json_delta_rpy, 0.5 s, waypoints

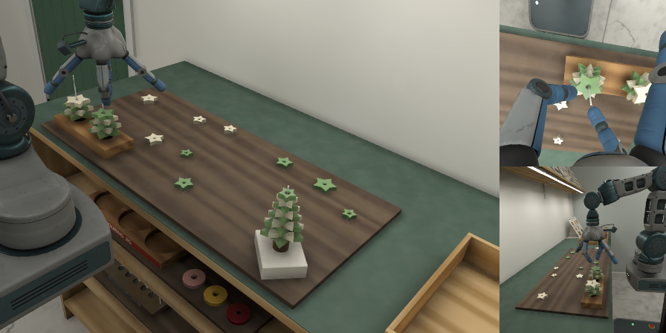R 353 201 151, 0 0 -100, 59 81 0, 29, tips 0 -24 157, 123 0 139, 0 24 157, -123 0 139. Base. Camera -202 -710 639, 64 54 -54, 67 -74 6

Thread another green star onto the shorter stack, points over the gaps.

{"arm": {"position": {"x": 48.2, "y": -87.9, "z": 8.6}, "rotation": {"roll": 0.0, "pitch": -0.1, "yaw": 0.5}, "thumb": {"thumb_x": 0.0, "thumb_y": 0.1, "thumb_z": -0.2}, "index": {"index_x": 0.6, "index_y": 0.0, "index_z": -0.5}, "middle": {"middle_x": 0.0, "middle_y": 0.0, "middle_z": 0.1}, "ring": {"ring_x": -0.5, "ring_y": 0.0, "ring_z": -0.8}}}
